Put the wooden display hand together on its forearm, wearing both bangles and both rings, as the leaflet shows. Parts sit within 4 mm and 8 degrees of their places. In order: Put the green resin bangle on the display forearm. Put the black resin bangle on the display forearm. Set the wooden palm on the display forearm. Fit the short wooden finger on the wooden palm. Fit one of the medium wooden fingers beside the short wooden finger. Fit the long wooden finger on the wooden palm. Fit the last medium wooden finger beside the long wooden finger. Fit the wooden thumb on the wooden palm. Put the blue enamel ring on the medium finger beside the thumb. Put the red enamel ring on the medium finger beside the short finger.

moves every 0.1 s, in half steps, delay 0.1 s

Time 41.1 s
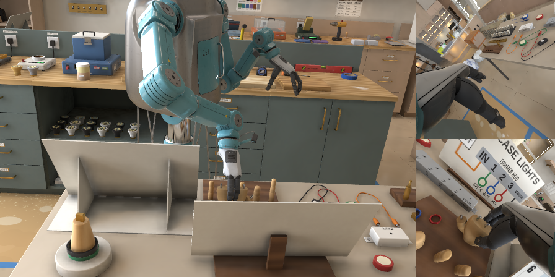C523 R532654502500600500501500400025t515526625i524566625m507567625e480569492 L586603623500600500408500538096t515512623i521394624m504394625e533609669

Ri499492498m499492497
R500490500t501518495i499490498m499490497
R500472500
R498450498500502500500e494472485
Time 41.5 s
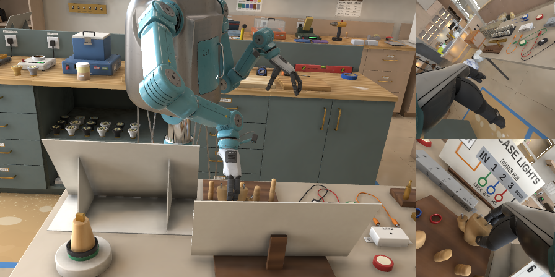C523 R532652502500600500501500400023t516528624i524566625m506566625e479568491 L586603623500600500408500538096t515512623i521394624m504394625e533609669

R495432493500504500500i499490497
R490418483500508500500
R485406470500512500500
R483402458500516500500
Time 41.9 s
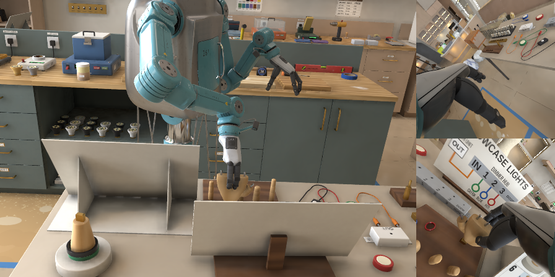C523 R530637500500600500496500400023t515528624i524566625m506566625e474560487 L586603623500600500408500538096t515512623i521394624m504394625e533609669

R484402448500518500500
R483408440500520500500
R476412433500524502500
R464422431500524502500
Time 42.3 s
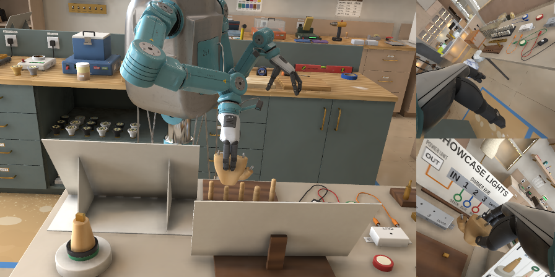C523 R527618488501600500483500401023t515528624i524566625m506566625e465549484 L586603623500600500408500538096t515512623i521394624m504394625e533609669

R448432431500524500500
R431446433500522500500
R419456438500518500500
R410466445500516500500
